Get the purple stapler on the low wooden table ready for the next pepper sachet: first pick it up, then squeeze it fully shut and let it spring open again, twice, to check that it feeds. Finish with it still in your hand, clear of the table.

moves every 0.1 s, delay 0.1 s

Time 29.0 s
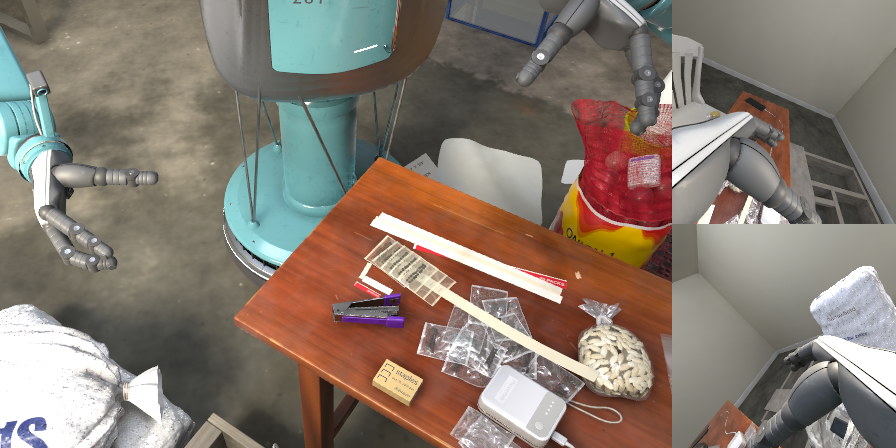C548 R444625366597510478478504403096t515488623i521606624m504606625e372595459 L562585367466543417406479528096t515512623i521394624m504394625e615595429

hold
R506501500500499502500t500506501i500494501m500494500 L499501501502502501500t500494501i500506501m500506500e503497502
R516502501500498506500t500511501i500489501m500488500 L497503503504505503500t500489501i500511501m500512500e509492506
R527503501499498510500t500511501i500488501m500488500 L496506505506508505500t500489501i500512501m500512500e514488512
R535504501499497513500t500512500i500488500m500488500 L495509506508511507500t500488500i500512500m500512500e517488517
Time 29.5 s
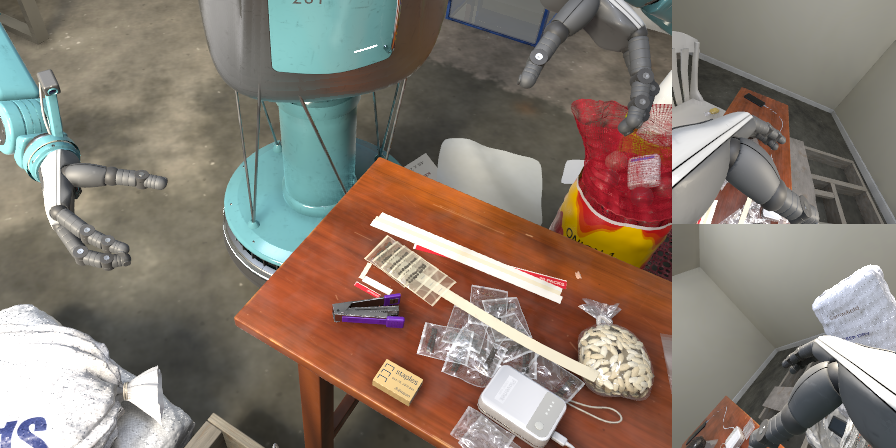C548 R448626366597515480479503402086t515496624i521597626m504598625e372595458 L561586368461545420408476532086t515504624i521403626m504402625e616593429

R539506501500496514500t500509500i500493500m500493500 L494510507509512509500t500488500i500511500m500512500e517492520
R540507502500496515500t500509500i500496500m500497500 L494511507509513510500t500488500i500511500m500512500
R540508502499496515500t500502500m500498500 L495512507508513511500t500488500i500511500m500512500
R540508501499496515500t500502500m500499500 L495512507508512511500t500497500i500501500m500501500
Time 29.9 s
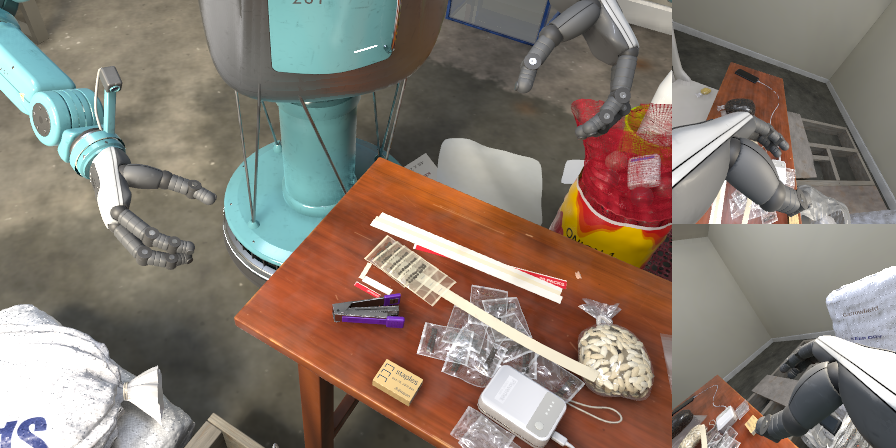C548 R464629367593534485484499401066t515507624i521588626m504589625e375604453 L558590371442548434419460543057t515490624i521417626m504417625e623590437

R539510501500496515500t500513500i500492500m500495500 L495512506507512512500t501488499i500507499m500503499e508510523
R539511501500496515500t500502500i500498500m500497500 L495512505506511513500t500498500i500504500m500504500
R539512501500496515500t500506500i500497500m500497500 L495514505506511513500t500497500m500505500
R539513501500496515500t500495500i500501500 L495514505505511514500t500496500i500503500m500501500
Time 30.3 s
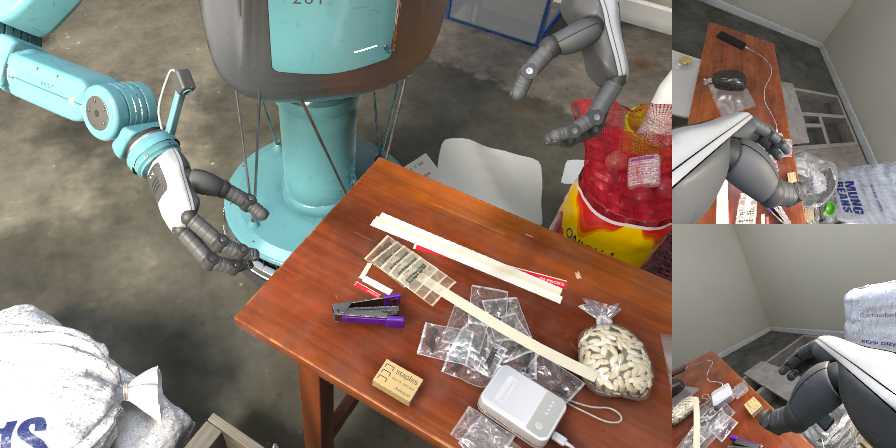C548 R481635367584553490490496401056t515513625i521584626m504586625e383615442 L555595374424542450435443550043t516482624i521424625m504423625e627594447

R538515501500496515500 L495514505504510514500t501484497i500510498m500504499
R538517501499496515500 L496514506504509515500t499500500i500499500m500501500
R537519501499496515500e539520475 L495514505504508516500i500497500
R536520501500496515500 L495515505504507516500t499509501
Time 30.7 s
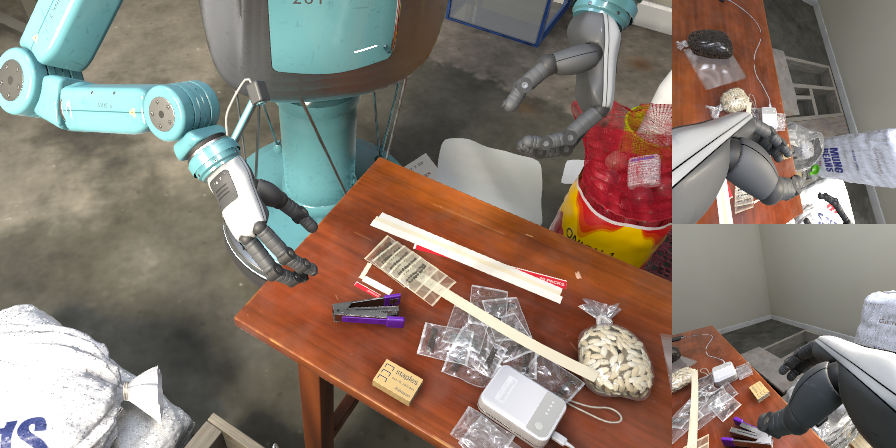C548 R497642367571570494497494400059t515510625i521584626m504585625e398627431 L553600377411528464456428553034t516475624i521428625m504425625e630596456

R534522501500496515500 L495515505504506516500
R532525501500496514500 L495515505503506516500
R529527501499496514500 L496514505503505516500
R524527500499496513500 L496513505503503515500
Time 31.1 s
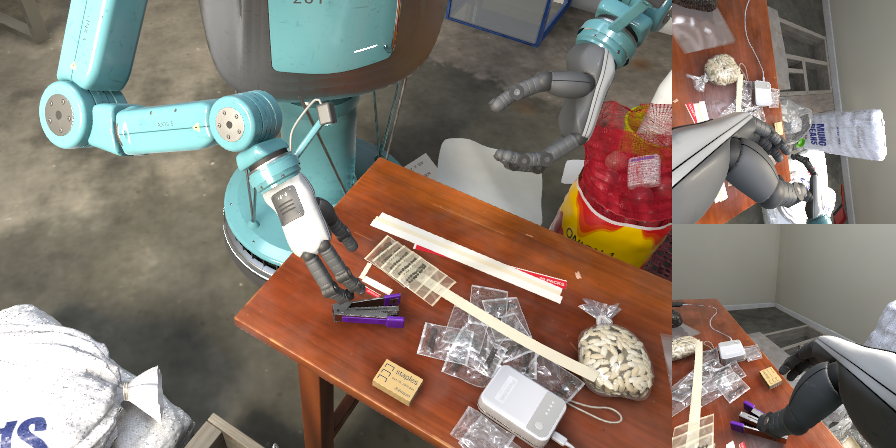C548 R510652368555583498504494400060t515510625i521584626m504585625e415633422 L550606379404508474479417552042t515482624i521425625m504425625e630599464

R519524500500497511500 L496511504502502513500
R513519500500498508500 L497509503502502510500
R508512500500499505500 L498506502501501507500
R503505500
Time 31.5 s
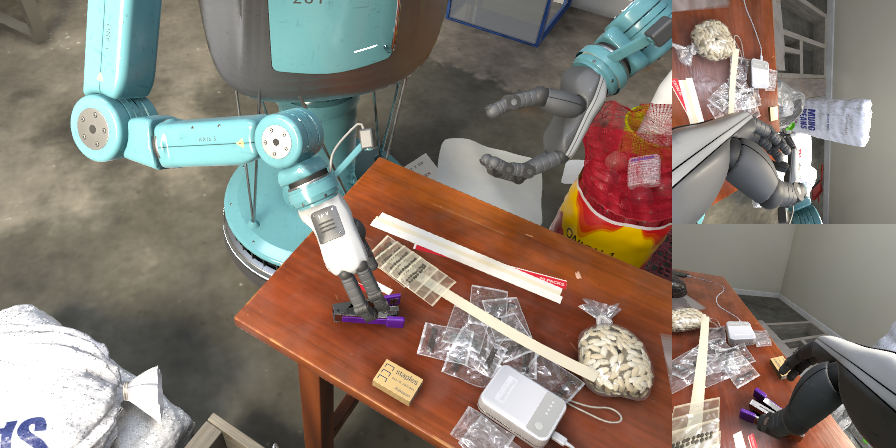C548 R517662368543590499509495401060t515510625i521584626m504585625e426636418 L549609381403492477496413549042t515482624i521425625m504425625e629602468

R500501500500500501500 L500501500
hold
R500500500
R501502500t500503500i500498500m500497500
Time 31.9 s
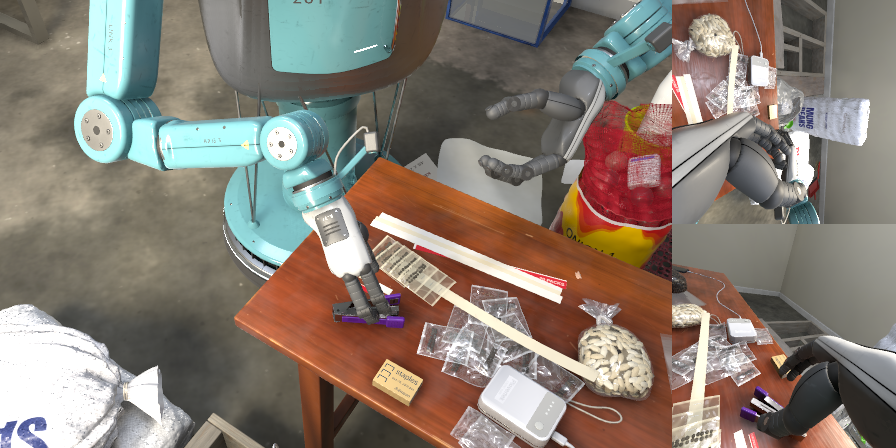C548 R517662368541591500510495401060t515510625i521584626m504585625e427636418 L549610381403490477497413549042t515482624i521425625m504425625e629603469

R504507500i500499500m500499500
R507514501t500509499i500495499m500497499
R509519501500501499500t500501500i500499500m500499500e506503504
R510521500t500506500i500496500m500496500
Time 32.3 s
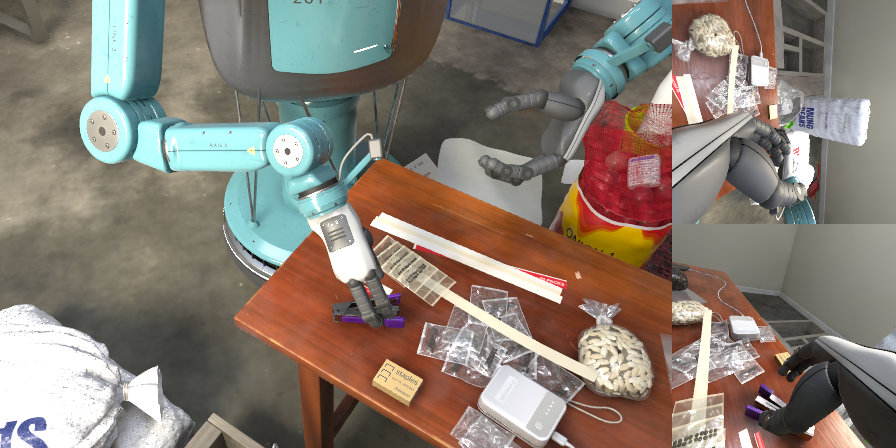C548 R519666368541591500510495401051t515515624i521581625m504582625e429637419 L549610381403490477497413549042t515482624i521425625m504425625e629603469

R510520500t500501500m500498500
R508517500t500504500i500495500m500495500 L500500500501500501500
R505511500t500504500i500495500m500495500 L500500500503499504500
R503506500i500495500 L500501500506498508500
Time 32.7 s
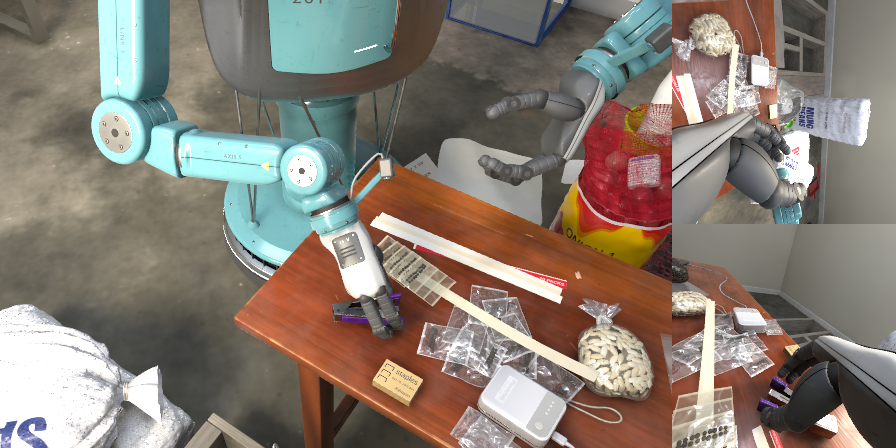C548 R523674368542591499509495400045t515518624i521577626m504578625e432638421 L549610381403490477498413548042t515482624i521425625m504425625e629603469

R502503500t500499500i500499500m500495500 L500502501508497511500
Rm500495500 L499502501510497514500
R500501501m500495500 L499502501511496515500
Rm500495500 L499501501511496515500
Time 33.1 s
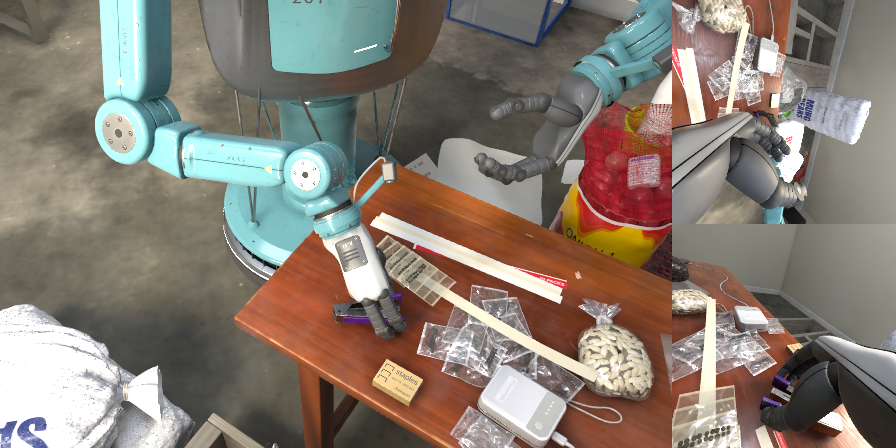C548 R523675368542591499509495401042t515517625i521575626m504573625e433638421 L549610381407477470511408537042t515482624i521425625m504425625e628605470

Rt500507499i500496499m500499499 L499501501511496515500
Rt501514498i500492499m500498499 L499502501510497514500
Rt501519496i500489498m500497498 L500501500506498509500
Rt501515497m500496499 L500500500
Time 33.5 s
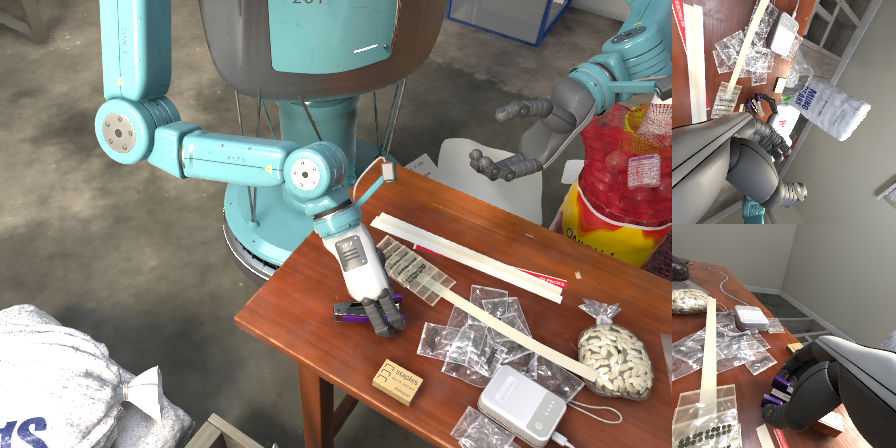C548 R523675368542591499509495401033t516523624i521571625m504571625e433638421 L549610381415464461528407524042t515482624i521425625m504425625e627608472

Rt501512498i500489498m500494499
hold
Rt501511498i499489498m500494499
Rt501514497i499489498m500494499 L499501501502499504500
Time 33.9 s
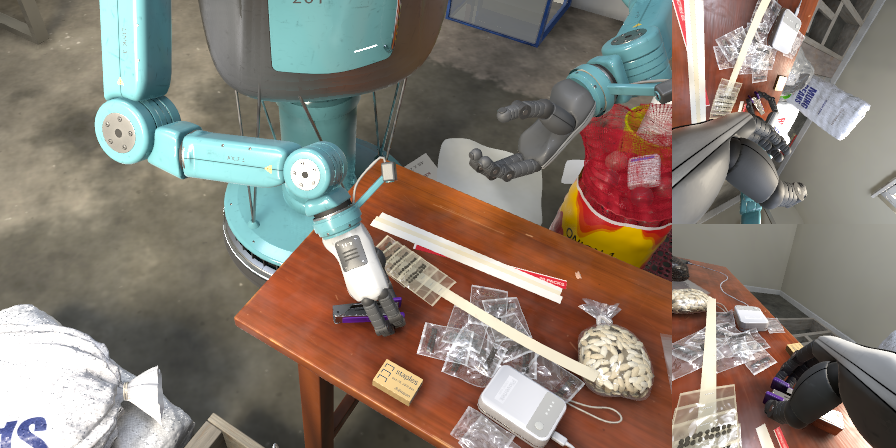C548 R523675368542591499509495401026t515526624i521568625m504567624e433638421 L549610381416463461529407524042t515482624i521425625m504425625e626608473

R500499499500501500500t501515496 L499501501506497509500
R499493499500501498500t501516496 L497502502509496514500
R499483500500501495500 L495503503510496515500
R497475500500500490500 L490506504511497515500
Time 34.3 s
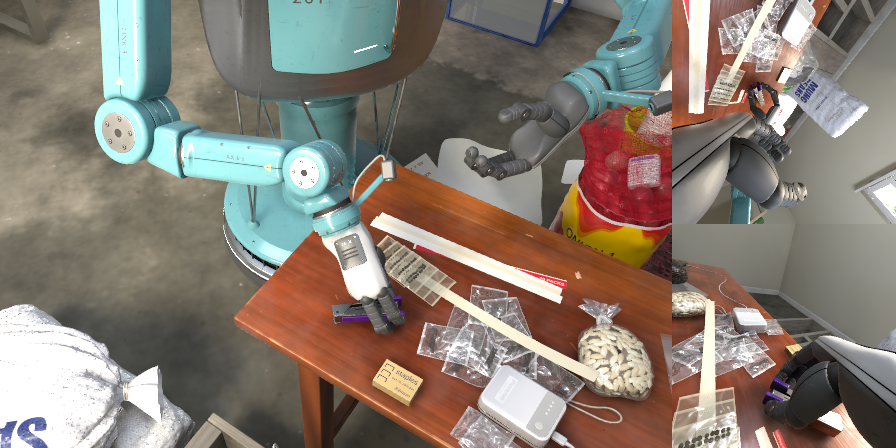C548 R523673368544590499508495400025t515526624i521567625m504566625e433638421 L548610382423456454541410516042t515482624i521425625m504425625e625610474

R496471500500501485500e481498502 L486508505511497515500
R495471500501501482500e479498504 L484509506511496516500
R496471500501501481500e480498508 L483509506511496515500
R495471500501501481500 L483509506510496515500
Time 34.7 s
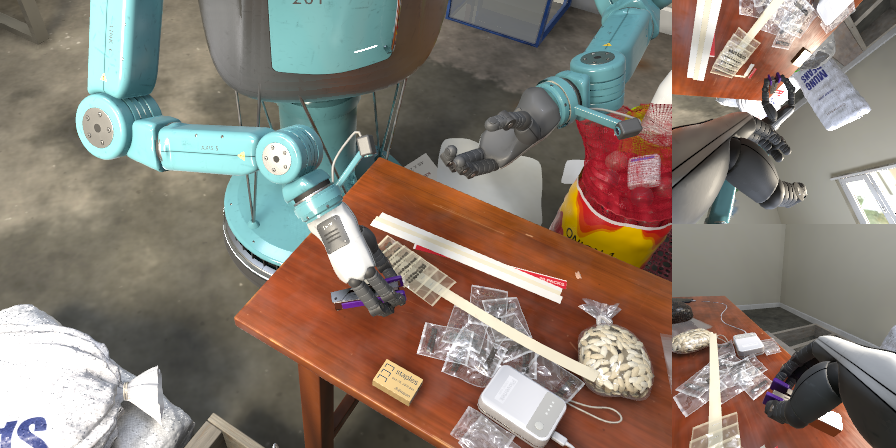C548 R522661368562578498505494400025t515527624i521567625m504567625e426638422 L543613383436449442560420505042t515482624i521425625m504425625e621616477

R495471499501501481500 L482509506510497515500
R495472499501501481500 L483509505511497515500
R495472500501501481500 L483509504511496515500
R495472500500501480500 L483509504511496515500
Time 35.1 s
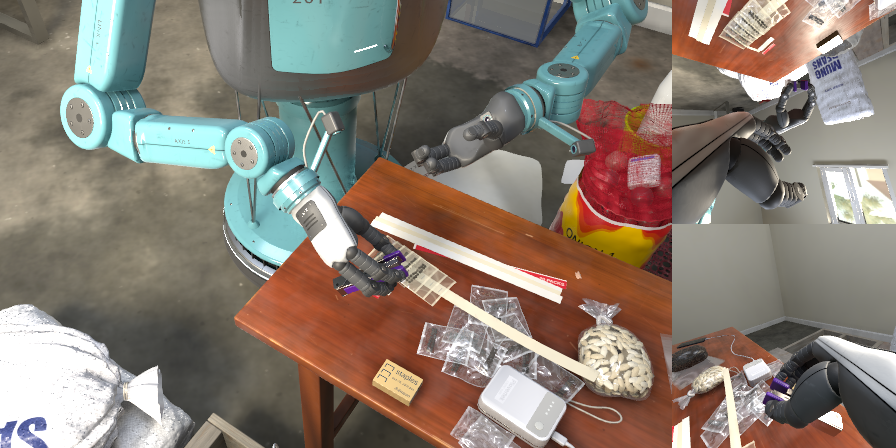C548 R521648367581559498502494400025t515527624i521567625m504567625e419637427 L537617385451447431575434497042t515482624i521425625m504425625e615622480

R495472500500501480500 L482509504511496515500
R495472500501501481500 L482508504511496515500
R495472500501501481500 L482508504511497515500
R496472499501501481500t502515496m500494498 L482507502510497515500
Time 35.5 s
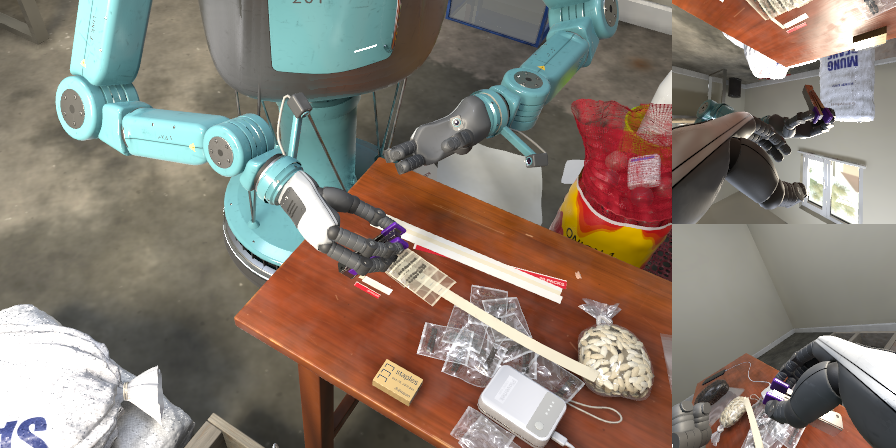C548 R519635367594534497499494400025t515527624i521567625m504567625e416638432 L530620387467450420588453493042t515482624i521425625m504425625e608629483

R496473500501501481500 L482507501510496515500
R496473500501501481500 L482507500511496515500
R496473500501501480500 L483507498511497515500
R496473499501501481500 L483506495511497515500
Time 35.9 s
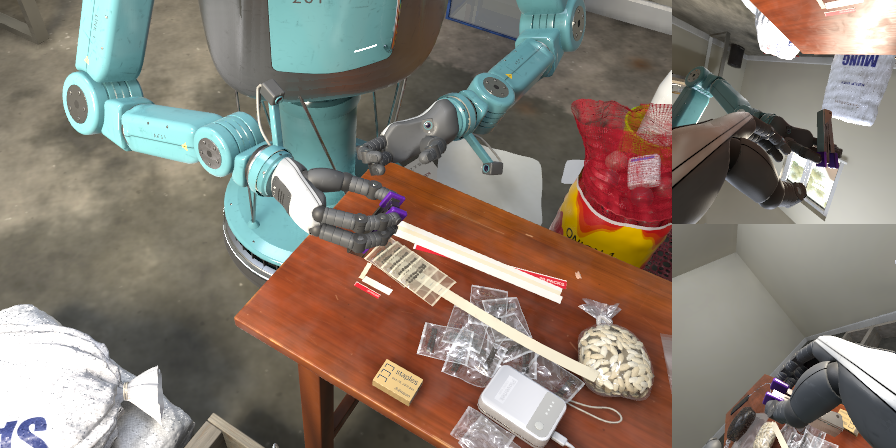C548 R518623367600507496496496400025t515526624i521567625m504566625e416639437 L523624386481457411596475492042t515482624i521425625m504425625e597636487

R497473500501502481500 L484504493511496515500
R497473500501502482500 L487502490510496515500
R498475500501501483500 L491500488510497514500
R498479500500501485500 L494498488508498511500
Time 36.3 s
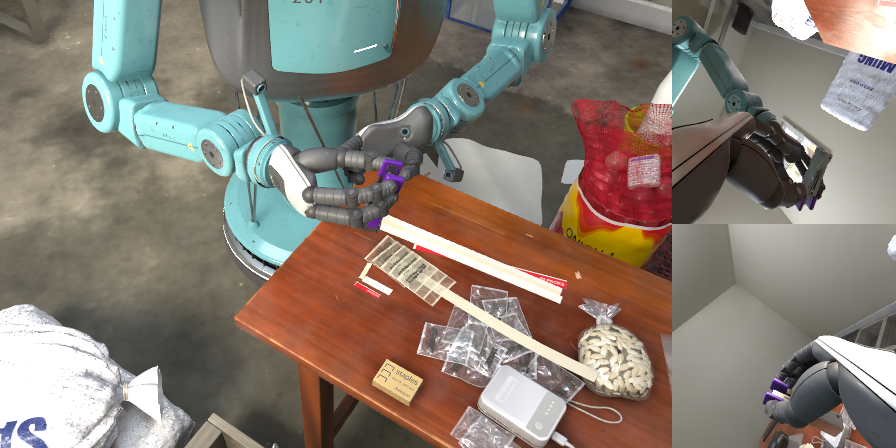C548 R516610367598480493493498400025t515526624i521567625m504566625e421642442 L517626383494469405600497495042t515482624i521425625m504425625e586640487

R499484500500501488500 L497498491506498508500
R500490500500500493500 L499498494504499505500
hold
hold
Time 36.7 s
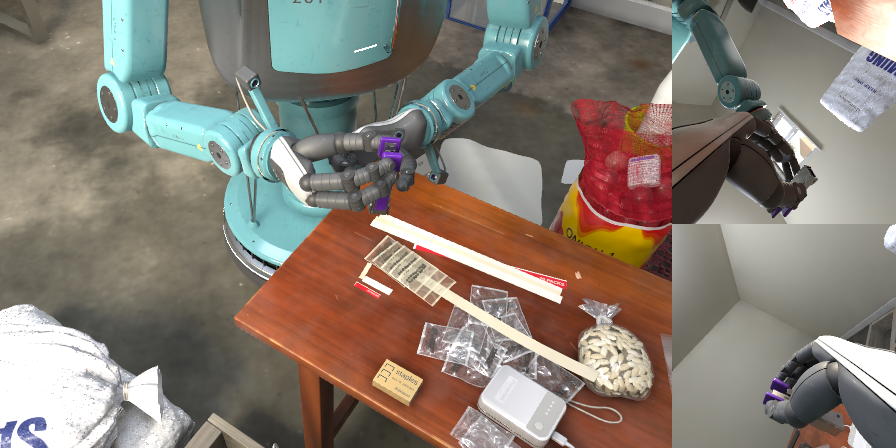C548 R516604367594467493492499400025t515526624i521567625m504566625e425643444 L516625379499476403600508497042t515482624i521425625m504425625e582642484

hold
R501500499501495500500t503518495i500488496m500493497 L502497497500505501500t500499500
R501500498501490500500t504526491i499482494m501490496 L504495493499510501500t501495500i500502500m500501500
R502500497501486500500t504527491 L506493489499514500500t500499500i500501500
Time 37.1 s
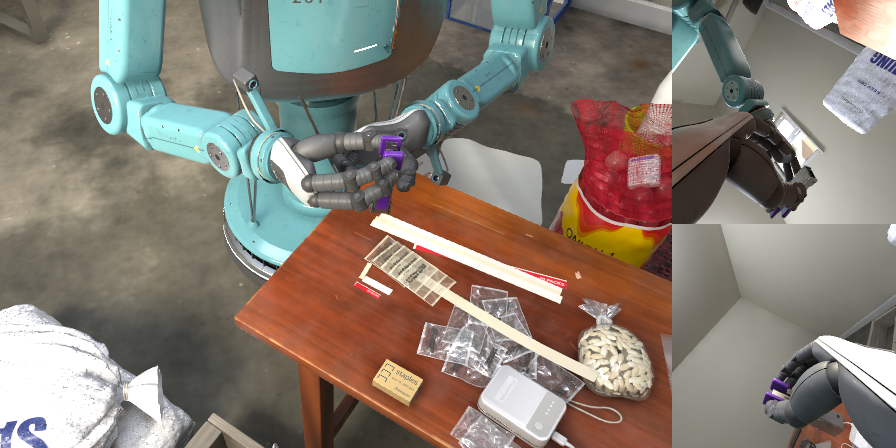C548 R516604367594466497497500400024t515527624i521566625m504566624e424642442 L517624379495476403599509492041t515481624i521425625m504425625e584642483

R502499497501484501500t503528490i499482494m500490497 L506492489499516500500t500496500i500502500
R502500496502482501500 L505492489499517500500t500502500i500499500
R501500496502482501500 L504492489499517500500
R501500496502483501500 L504491489499517500500
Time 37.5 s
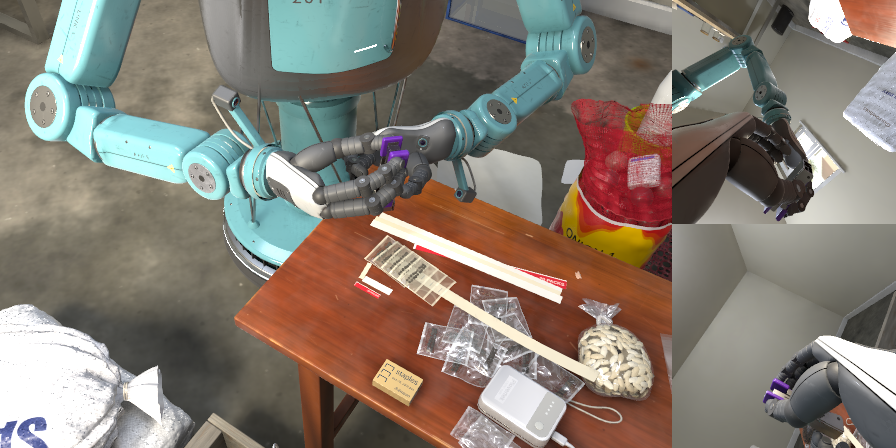C548 R517604367592467519520502402022t515528624i520565625m503564624e410631423 L518621374473475407595509470038t515479624i521426625m504426625e597636470

R501500496501483501500e487458457 L504491490499518501500
R501500496501483501500 L503492491498518501500
R502500497501482502500 L502492492498517500500t500498500i500502500m500502500
R503500498502483502500 L501492493499516500500t500495500i500504500m500505500
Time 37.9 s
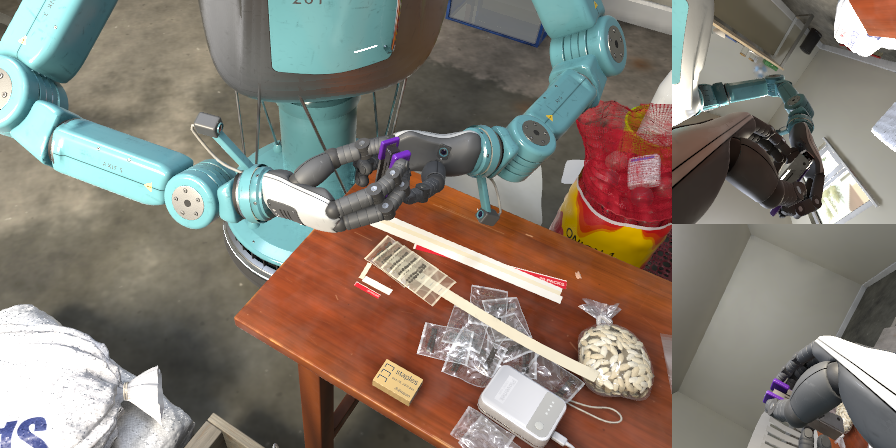C548 R517604366586467540543504410022t515528624i520565625m503564625e404614405 L518618371451473417584509447040t515481624i521425625m504426625e603631458

R503500498501484501500 L501493494499516500500
R502500498501486501500 L502494496499514500500t500496500i500504500m500505500
R502500499501489501500 L502495498499511500500t500497500i500504500m500505500
R501500500501494501500 Lt500497500i500504500m500505500
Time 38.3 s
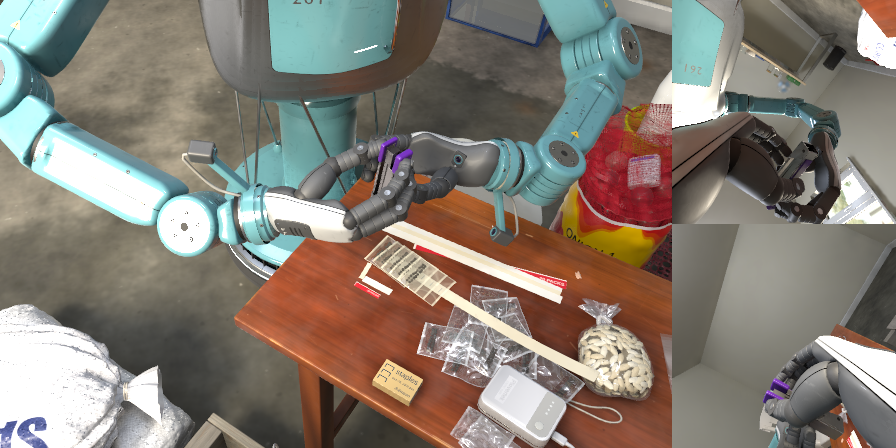C548 R518604366576467557562506422022t515528624i520565625m503564625e407603394 L518615369434471430571508430030t515476624i521430625m504432625e603626447

R501500500 L500499499500502500500t500497500i500504500m500505500
Lt500496500i500504500m500505500
R500500500499500500500 Lt500496500i500504500m500505500
Lt500501500i500504500m500505500
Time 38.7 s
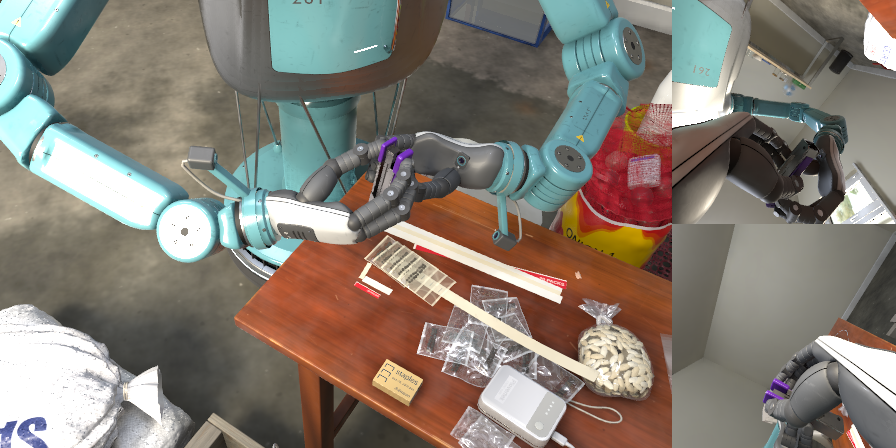C548 R518604366574467559564507424022t516528624i520565625m503564625e408601392 L518614369432471433569508428021t515473624i521435625m504438625e603625445

Rt501527490m501490496 Li500504500m500499500
Li500504501
Li500504500
Lt500498500i500501500m500501500
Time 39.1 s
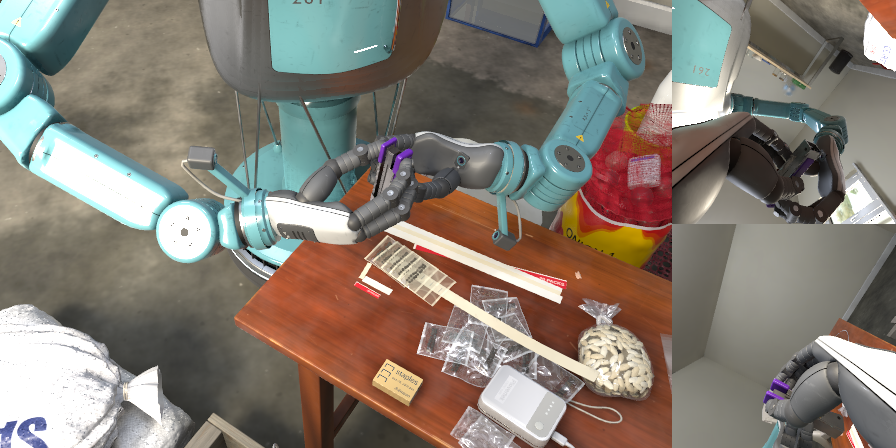C548 R518604366574468559564507424022t515528624i520565625m504564625e409601392 L518614369432471432569508428021t515475624i521439626m504437626e603625445

Lt501487497i500506497m500505498
Lt502476493i499513495m500509497
Lt503470489i499518492m500510496
hold
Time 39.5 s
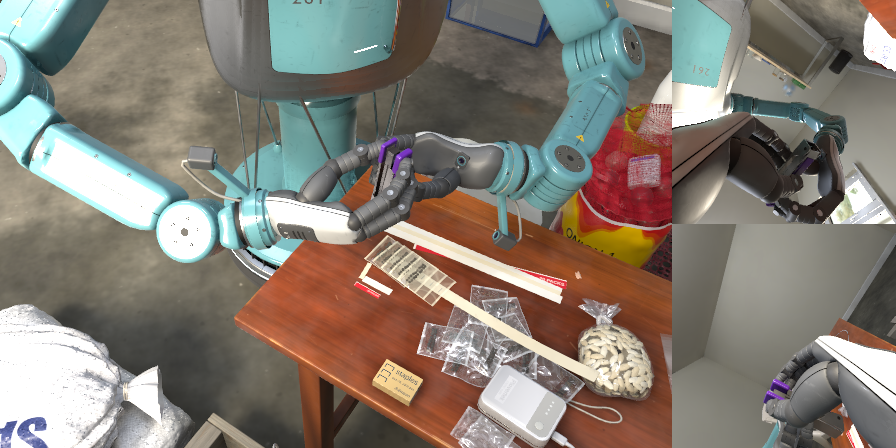C548 R518604366574468559564507424019t515530623i520563624m504563624e408601392 L518614369432471432569508428015t516471624i521441625m504440625e603625445

Rt502526491i500483495m501489496 Lt502472489i499519492m501509496
hold
hold
hold
